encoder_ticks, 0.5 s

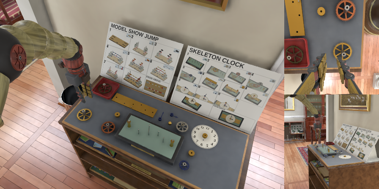R joints -24 34 29 69 0 46 115, 661 280 113, 2 0 -100, -100 2 -2, 27. Torso joints 259. Base. Camera 200 -225 895, 58 27 -77, 44 -90 1
1776,2436,2374,2837,2045,2575,3357,27,259,0,0,2048

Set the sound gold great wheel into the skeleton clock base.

1759,2406,2412,2892,2047,2520,3373,27,259,0,0,2048
